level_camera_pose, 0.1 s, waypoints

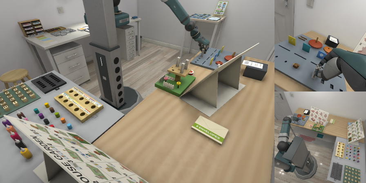R 533 483 1147, 23 94 25, 74 -1 -67, 2, tips 15 35 124, 16 61 125, 7 44 66. Base. Camera 1357, -1 62 79, 100 2 0
R633621537523594525574499433002t500500500i500500500m500500500 B500500500

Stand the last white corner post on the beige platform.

R632611535523594525574499433000t500507498i501493498m500501497
